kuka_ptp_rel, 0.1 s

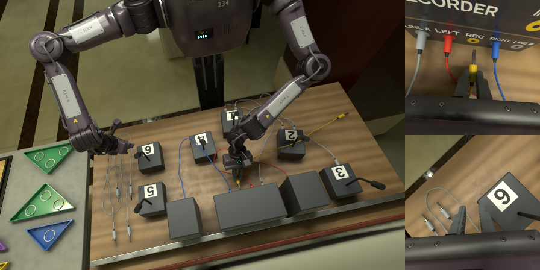R joints 99 75 -130 90 -77 20 -41, 314 -438 119, -36 22 -91, 60 80 -4, 23. L joints 55 19 -89 81 -40 -49 127, 541 -9 42, 50 -9 -86, 0 -99 10, 12. Torso joints 826. Base. Camera 803 -125 976, -47 1 -88, 19 98 -9

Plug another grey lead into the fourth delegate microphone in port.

R: PTP_REL {A1 -2.62, A2 -3.87, A3 -1.78, A4 -5.21, A5 0.71, A6 1.31, A7 -8.00}
L: PTP_REL {A1 0.01, A2 -0.17, A3 0.01, A4 -0.22, A5 0.00, A6 0.02, A7 -0.04}
L: GRIP(0.2)
